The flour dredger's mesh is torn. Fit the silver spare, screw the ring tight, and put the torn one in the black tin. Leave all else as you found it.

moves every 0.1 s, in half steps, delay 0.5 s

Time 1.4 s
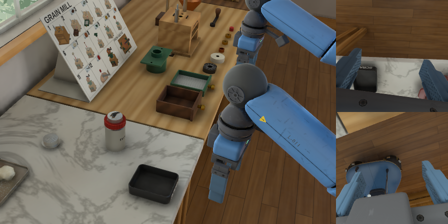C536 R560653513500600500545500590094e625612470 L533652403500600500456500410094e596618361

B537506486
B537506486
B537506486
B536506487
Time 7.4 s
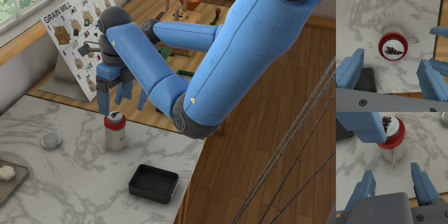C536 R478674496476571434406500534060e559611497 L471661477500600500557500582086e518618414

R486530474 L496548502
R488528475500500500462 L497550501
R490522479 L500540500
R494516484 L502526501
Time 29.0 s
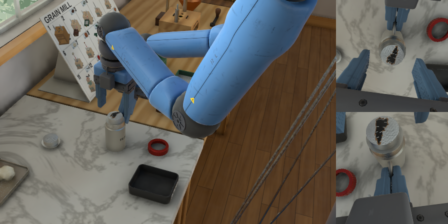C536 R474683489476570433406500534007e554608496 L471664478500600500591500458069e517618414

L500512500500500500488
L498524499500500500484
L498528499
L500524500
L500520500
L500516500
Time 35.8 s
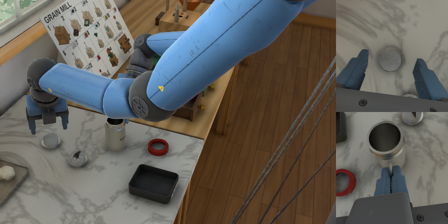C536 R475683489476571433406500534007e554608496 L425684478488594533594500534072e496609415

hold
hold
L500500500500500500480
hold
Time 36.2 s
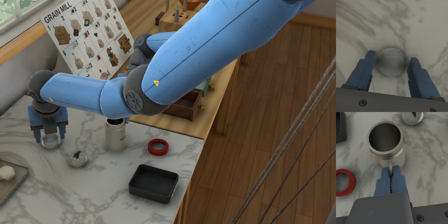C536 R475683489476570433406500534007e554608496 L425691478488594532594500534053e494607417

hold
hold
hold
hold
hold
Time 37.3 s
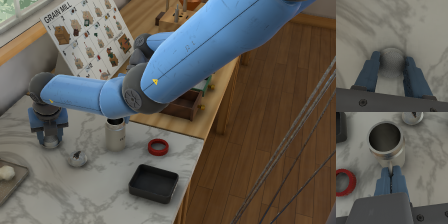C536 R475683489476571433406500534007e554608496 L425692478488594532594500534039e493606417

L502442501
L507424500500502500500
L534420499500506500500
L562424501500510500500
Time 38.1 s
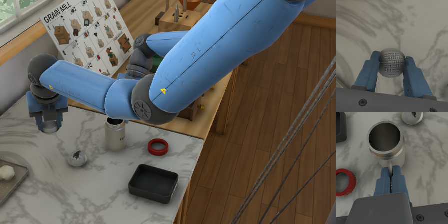C536 R474683489476570433406500534007e554608496 L427678478488594533594500533039e498610414

L604478504498518499500
L595488502499516497500
L569506502501512498500
L540518501500508500500
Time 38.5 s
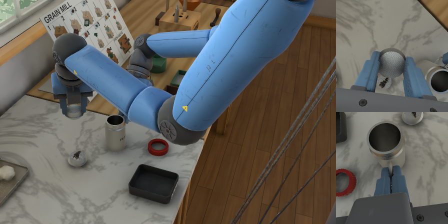C536 R475683489476570433406500534007e554608496 L446665478492594534597500523039e510617409

L516514501
hold
L500500500501500498500
L500500500
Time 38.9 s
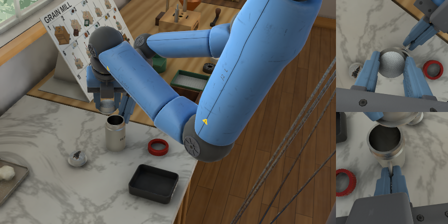C536 R475683489476571433406500534007e554608496 L468661479496594534599500511039e522622403

hold
L500502500
L500514500
L500526500
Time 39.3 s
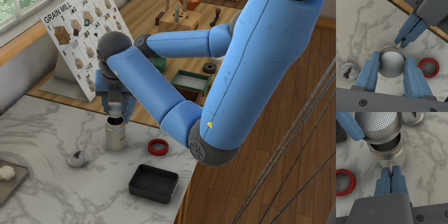C536 R475683489476570433406500534007e554608496 L471664479497594534600500509039e525623401

L500524500
L500518500
L501514498
L501512498
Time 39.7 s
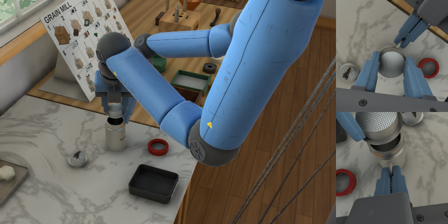C536 R475683489476571433406500534007e554608496 L471665479497594534600500509039e525623401

L500506500
L500502500
hold
hold
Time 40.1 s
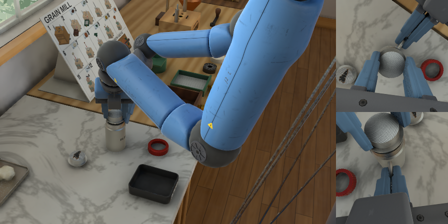C536 R475683489476570433406500534007e554608496 L471670479497594534600500509039e526623400

L500502500500500500515
hold
hold
hold
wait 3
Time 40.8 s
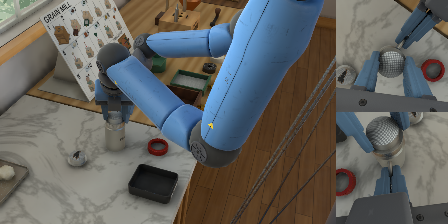C536 R475683489476571433406500534007e554608496 L471671479497594534600500509039e526623400

hold
L500482500
L500464500
L503452499
L508448498497504501506
L528464498490514500500
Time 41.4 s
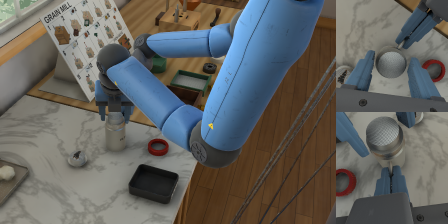C536 R475683489476571433406500534007e554608496 L471671479497594534600500509054e526623400

L552488495483526500516
L576508492476536500500
L589522491471542504511
L592542490469544506500
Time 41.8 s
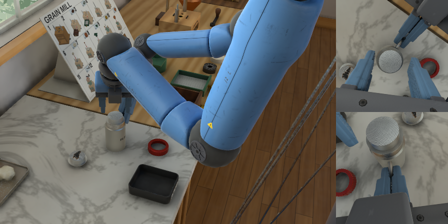C536 R475683489476571433406500534007e554608496 L471663479497594534600500508054e525623400

L583562492474542506503
L559576492481530506500
L535582495488518504500
L517568497
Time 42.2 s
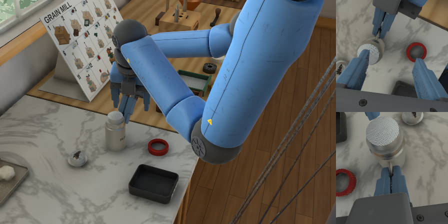C536 R474683489476570433406500534007e554608496 L484661478502598520599501486077e527623402

L506548499500502500500
L500524500
L500506500
hold
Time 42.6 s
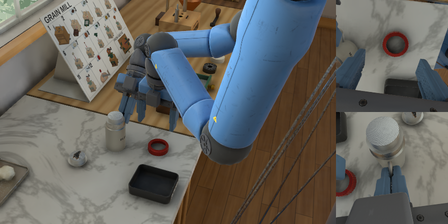C536 R475683489476571433406500534007e554608496 L500676476500600501592500460082e531623402

hold
L499514502500500500491
L499530502500500500490
L500536500
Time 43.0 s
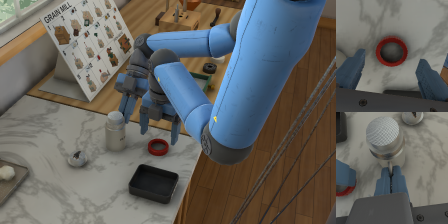C536 R475683489476571433406500534007e554608496 L501685476500600500591500458082e532623402

L500534500
L500528500
L500520500
L500510500
hold
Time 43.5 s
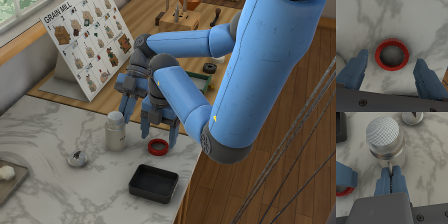C536 R475683489476571433406500534007e554608496 L501690477500600500591500458072e531623403

hold
L500500500500500500473
hold
hold
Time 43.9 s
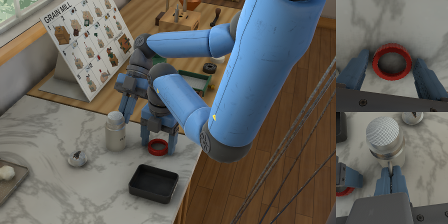C536 R475683489476571433406500534007e554608496 L501695476500600500591500458072e531623404

L500498500
hold
hold
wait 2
L500484500
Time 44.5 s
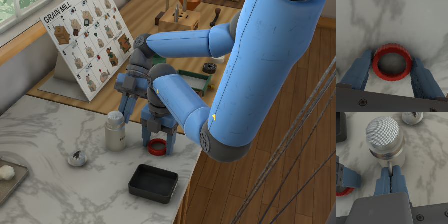C536 R475683489476571433406500534007e554608496 L501695477500600500591500458059e531623404

L500466500
L501444498
L500428500
L493414500500494500500
L480406501498484499500
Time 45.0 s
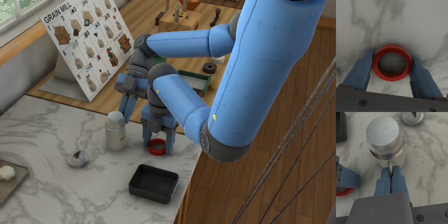C536 R475683489476571433406500534007e554608496 L501695477500600500591500458058e531623404

L457414502498468499500
L433428505500450500500
L415446507500436500500
L406462506500430500500
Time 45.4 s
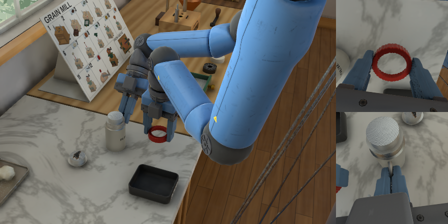C536 R475683489476571433406500534007e554608496 L501681477500600501591500458058e532623402

L412484505499432502500
L426506505499442502500
L457524502500466500500
L486532500
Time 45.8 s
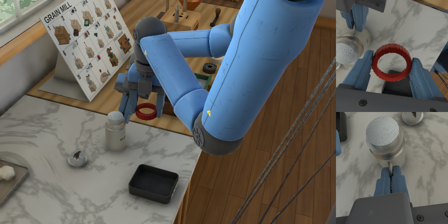C536 R475683489476571433406500534007e554608496 L490663477500600501599500487058e528622407

L498520499
L503506499
hold
L502500501500500500500
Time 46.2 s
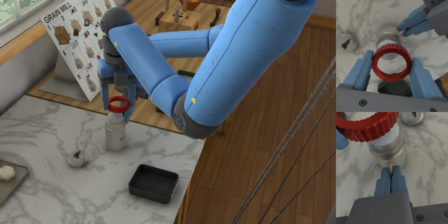C536 R474683489476570433406500534007e554608496 L472662478500600500594500534058e518618414

L500502500
L500516500
L500530500
L500528500
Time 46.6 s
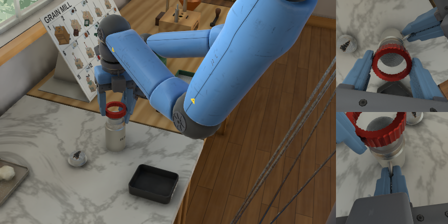C536 R475683489476571433406500534007e554608496 L471666478500600500593500535058e518618414

L500520500
L500516500
L500514500
L500508500
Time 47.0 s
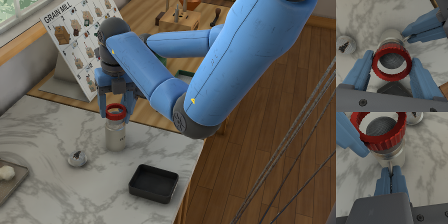C536 R475683489476570433406500534007e554608496 L471668478500600500593500536058e518618414

hold
hold
L500502500500516500500
L500502500500536500500
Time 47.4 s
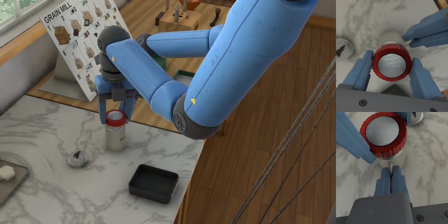C536 R475683489476571433406500534007e554608496 L471673478500600500593500536058e518618414

L500502500500554500500
L500502500500572500500
L500502500500590500500
L500502500500602500500
L500502500500606500500
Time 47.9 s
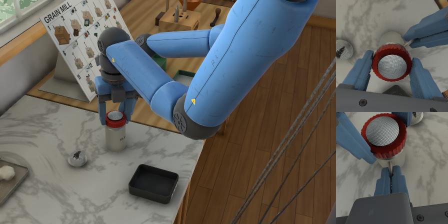C536 R475683489476571434406500534007e554608496 L471674478500600500595500531058e518618414

L498502499500606500500
L498502499500608500500
L498502499502608501500
L500502500502608501500
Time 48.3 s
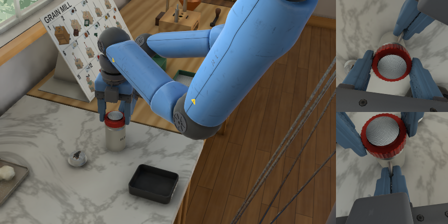C536 R475683489476571434406500534007e554608496 L471674478500600500598500478058e518618414

L499502502499606502500
L499502502500606500500
L499502502502608501500
L500502500502608501500
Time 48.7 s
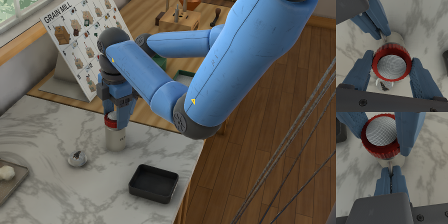C536 R475683489476571434406500534007e554608496 L471674478501600500551500414058e518618414

L500502500500606500500
L499502502500606500500
L499502502500608500500
L499502502500608500500
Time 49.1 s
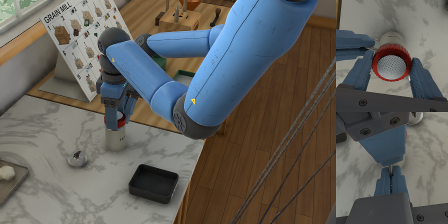C536 R475683489475571434406500535007e554608496 L471674478501600500473500404058e518618414

L500502500500606500500
L500502500500606500500
L500502500500608500500
L500502500500608500500
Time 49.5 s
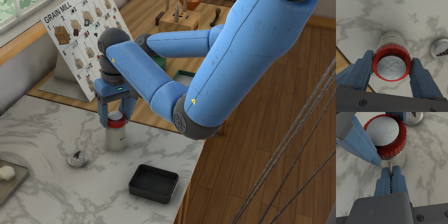C536 R474683489476571434406500534007e554608496 L471674478500600500411500454058e518618414

L500502500500606500500
L502502501500606500500
L502502501500606500500
L502502501500608500500
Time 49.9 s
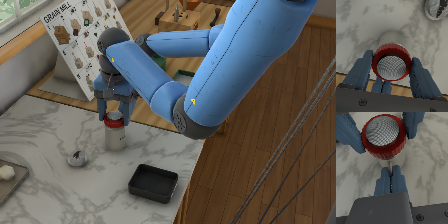C536 R474683489475571434406500534007e554608496 L471674478500600500406500533058e518618414

L500502500500608500500
L500502500500606500500
L500502500500598500510
L500502500500560500508
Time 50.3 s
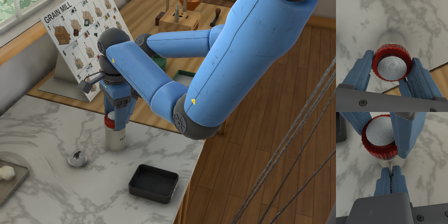C536 R475683489475571434406500534007e554608496 L471674478500600500460500592058e518618414

L500502500500522500500
hold
hold
hold
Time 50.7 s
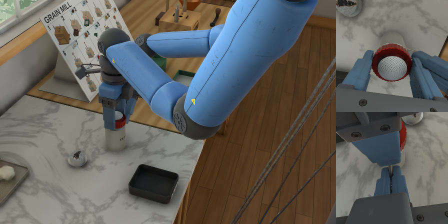C536 R475683489476571434406500534007e554608496 L471674478500600500540500592058e518618414

L501498498500492500500
L501498498500456500500
L500498500500418500500
L500500500500402500500
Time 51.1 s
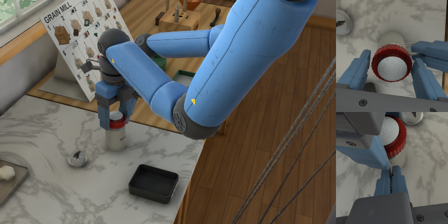C536 R475683489476571434406500534007e554608496 L471675478500600500563500577066e518618414

L500500500500400500500
L501500498500400500500
L500498500500398500500
L500498500500398500500
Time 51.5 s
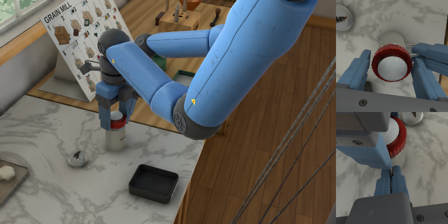C536 R475683489476571434406500534007e554608496 L471675478500600500551500586066e518618414

L500498500500398500500
L501500498500400500500
L502500501500400500500
L502500501500398500500
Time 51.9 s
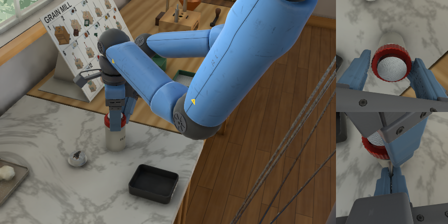C536 R475683489476571433406500534007e554608496 L471675478500600500477500597066e518618414

L500498500500398500500
L501498498500400500500
L500500500500400500500
L500500500500398500500
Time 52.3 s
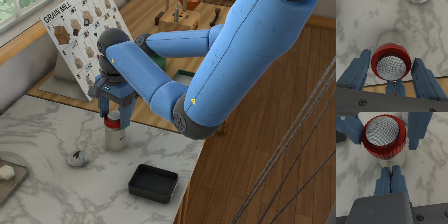C536 R475683489476571433406500534007e554608496 L471674478500600500415500553066e518618414

L500498500500398500500
L500498500500400500500
L500500500500400500500
L500500500500398500500
